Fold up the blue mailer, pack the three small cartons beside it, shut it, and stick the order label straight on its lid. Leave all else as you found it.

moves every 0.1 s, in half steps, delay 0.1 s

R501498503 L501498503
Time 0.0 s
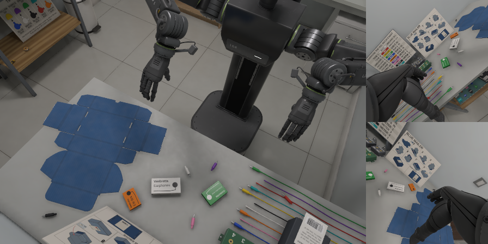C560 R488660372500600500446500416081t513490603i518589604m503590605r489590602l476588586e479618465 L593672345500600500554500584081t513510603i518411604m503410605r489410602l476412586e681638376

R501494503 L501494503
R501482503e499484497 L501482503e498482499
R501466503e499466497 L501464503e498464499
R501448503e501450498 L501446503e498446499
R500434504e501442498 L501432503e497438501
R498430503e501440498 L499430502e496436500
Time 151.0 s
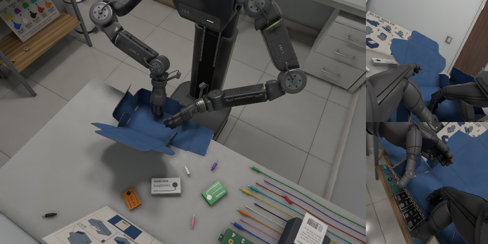C560 R487730401502598518490518402070t513497604i518581605m503580604r489582602l477581589e429661459 L495715387412536531539519590081t507531588i517390589m503389591r489389588l474395570e612679398

R500512500520500498500m501503501 Lt494498500
Rm502503501 Lt494498500
Rm502504502 Lt495498501
Lt495498501
Ri500500501m502505501 Lt496498501
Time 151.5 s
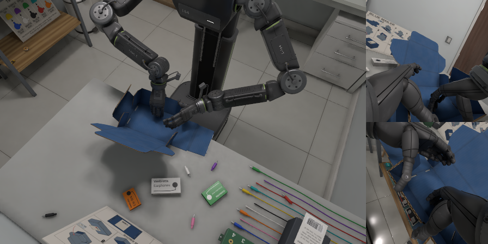C560 R487729400503597523490523403069t513497604i518580605m503578605r489582602l477581589e430660458 L495715386412536531539519590081t509531588i517390589m503389591r489389588l474395570e612679398

hold
Rm502506501 L498494499t497499501
Rm502506501 L498484499t497499502
Rm502507501 L500472496t498499502
L502462492
Rm502508500 L508456486t503500500
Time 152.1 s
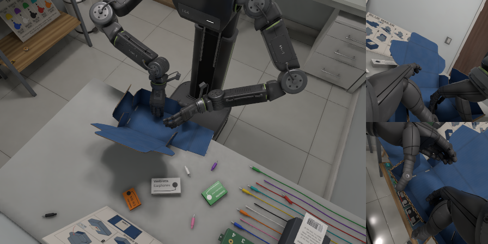C560 R487729400503597523490523403069t513497604i518580606m503579606r489582602l477581589e430660458 L495713386412536531539520590081t507530590i517390589m503389591r489389588l474395570e612677397

Ri500501499 L514454483t505501499
Ri500502499m502509500 L513458485
Lt503501499
Rm501510500 L503486495
hold
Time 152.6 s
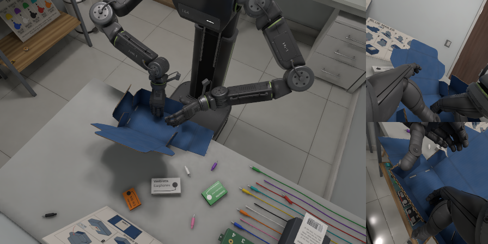C560 R486729400503597523490523403070t513497604i518580605m504579605r489582602l477581589e430660458 L497705383412536531539520590081t512531589i517390589m503389591r489389588l474395570e615672395

Rm501510500
Rm501511500
hold
hold
Rm501512500
L499502497
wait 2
Rm501513500
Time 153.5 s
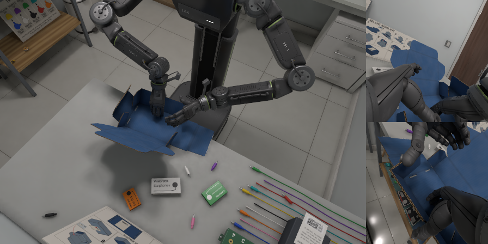C560 R487729400503597523490523403070t513497604i518581605m503579605r489582602l477581589e430660458 L497705383412536531539520590081t513531589i517390589m503389591r489389588l474395570e615672395

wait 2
Rm501514500 L504496486505500496500
L506492469508500493500t500498502i500502502m500502502r500502502l500501501
L509488457514500492500t500497502m500501500
Ri500501501 L511488453514500492500t500498502m500502502l501502503
Rm501515500 L514488452515500490500t500496504i500505504m500505504r500505504l501502502
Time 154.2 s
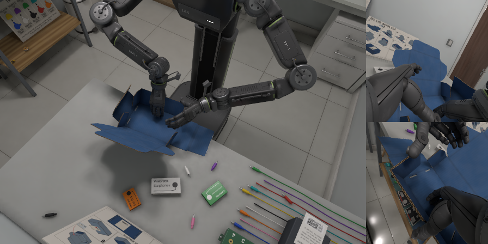C560 R487729400503597523489523403070t513497604i518581605m503580605r489582602l477581589e430660458 L498704378413537532540515590081t513529590i517392591m503391592r489391589l475397573e615668393

L516490452515500490500t500497503r500505504l501504504
L515492453515500490500i500505504m500505504r500505504l501504504
L517496454515500490500t500495504i500505504m500505504r500505504
Ri500501499m501515499 L519500455515500490500t500491506i500505504m500505504r500505504l500504503
L519502458515502490500t500490506i500507505m500507505r500507505l500506505
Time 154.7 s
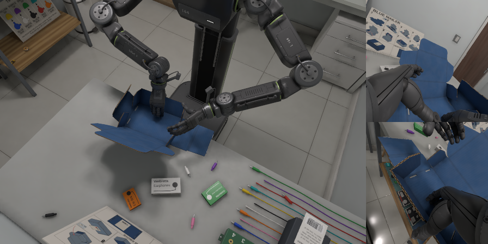C560 R487729400503597523490523403070t513497604i518581606m503580605r489582602l477581589e430660458 L501702370416539537541503591081t513524595i517398597m503398598r489398595l476402578e616661390

L521504459515502490500t500492505i500506504r500506504l500504504
Ri500500499m501516499 L522508462515500490500t500494503i500508505m500508504r500508504l500506505
L524514463516500488500t500495503i500511505m500511504r500511504l500509506
L524518466516500488500t500493503m500513503r500508503l500510506
Rm501517499 L524524470516500488500t500489503i500511503m500511502r500510501l500509505
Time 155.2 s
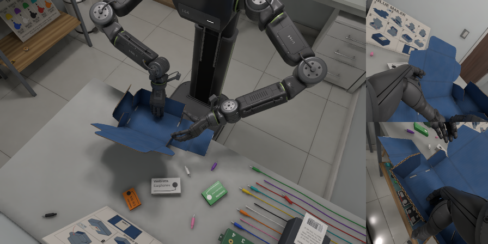C560 R487729400502597523489524403070t513497604i518581605m503580605r489582602l477581589e430660458 L506704362419541542541490590081t513513602i517410604m503410604r489410601l476412586e615656388

L521528471513500489500t500487502i500509501m500511500r500508500e498496496
Re503500495 L519532472513500489500i501513500m500512500r500512500e493504496
Rm501518499 L514534471513500489500t500493500i501510500m500512500r500512500l500502501e489508496
L511536469516500488500t500491500i500510500m500511500r500512500l501506502e483508493
Ri500500501 L506536469514498487500t500489500i500505500m500505500r500510500l501511502
